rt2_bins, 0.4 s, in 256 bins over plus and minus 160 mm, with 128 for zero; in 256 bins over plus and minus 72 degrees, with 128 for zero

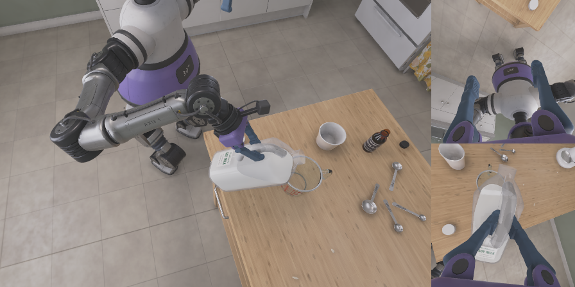R 617 -320 244, 64 10 -76, 30 -95 13, 8. L 378 4 393, 0 0 -100, 0 -100 0, 100. Camera 666 -609 814, -24 40 -88, 87 50 -1

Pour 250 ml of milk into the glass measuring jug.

0 143 138 121 122 143 135 254 128 128 128 128 128 128 0
